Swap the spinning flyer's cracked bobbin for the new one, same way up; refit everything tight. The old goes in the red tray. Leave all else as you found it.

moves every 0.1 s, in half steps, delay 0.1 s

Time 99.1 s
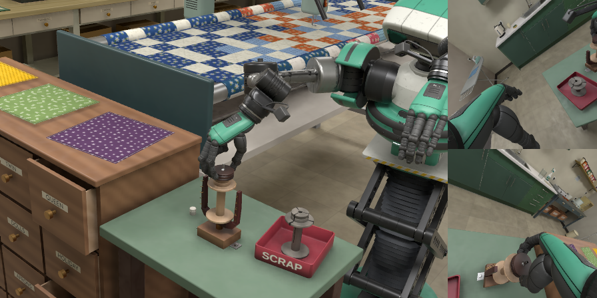C526 R512654532499600499405499468037t498521622i525570625m510576625r490543556l478542551e536627625 L608623513500600501556499583096t515512623i521394624m504394625r487393622l472396602e700606522

Rm500501500
Rt500498500i500501500m499501500
Rt499498500i500501500m500502500
Rt500497500i499501500m500503500
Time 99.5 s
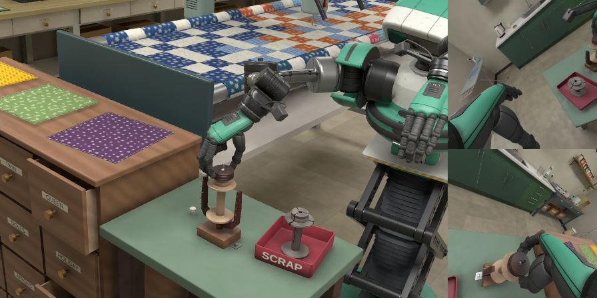C526 R511653534499600500404499472041t499519622i526574626m511577626r490543556l478542551e536627625 L608623514500600500556500583096t515512623i521394624m504394625r487393622l472396602e700606522

Rt507491501i499507500m498508500r500498503l500499501
Rt511491501i498511499m497508499r500498506l500498505
Rt512494501i497510499m497505499r500499505l500499504
Rt509499501i498503500m497500500r500500503l501499506
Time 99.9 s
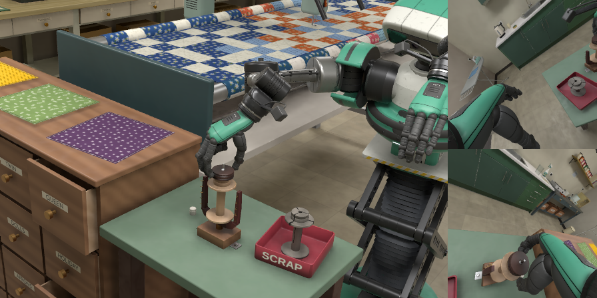C526 R511653534499600500404499473058t506511623i525582625m509585625r490541560l478540553e536626624 L608623514500600500556500583096t515512623i521394624m504394625r487393622l472396602e700606522

Rt506501501i499498500m498497500r500500502
Rr500500502l501499504
Rm500498500r500500502l500500502
Rt501501500r500500502
